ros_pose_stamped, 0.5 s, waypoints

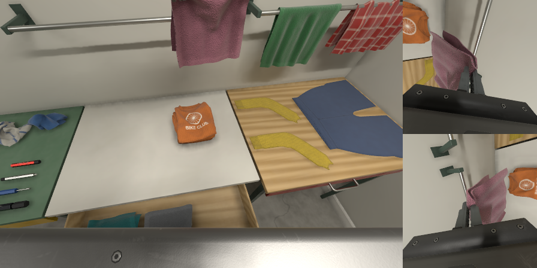R 698 -122 1432, 72 24 -65, -64 -11 -76, 6. L 669 50 1433, 76 2 -64, 64 11 76, 5. Base. Head 0 54. Camera 122 -1 1553, 58 0 -81, 0 -100 0
right_pose: {position: {x: 0.6977, y: -0.1216, z: 1.4320}, orientation: {x: -0.710, y: 0.565, z: -0.231, w: 0.350}}
right_gripper: {position: 0.0057}
left_pose: {position: {x: 0.6690, y: 0.0504, z: 1.4333}, orientation: {x: 0.601, y: 0.679, z: 0.286, w: 0.310}}
left_gripper: {position: 0.0050}
base: {forward: 0.0000, left: 0.0000, turn_left: 0.000}
head: {pan: -0.001, tilt: 0.950}

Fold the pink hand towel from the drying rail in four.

right_pose: {position: {x: 0.6278, y: -0.1116, z: 1.3820}, orientation: {x: -0.725, y: 0.579, z: -0.199, w: 0.315}}
right_gripper: {position: 0.0025}
left_pose: {position: {x: 0.5990, y: 0.0605, z: 1.3833}, orientation: {x: 0.610, y: 0.698, z: 0.249, w: 0.278}}
left_gripper: {position: 0.0000}
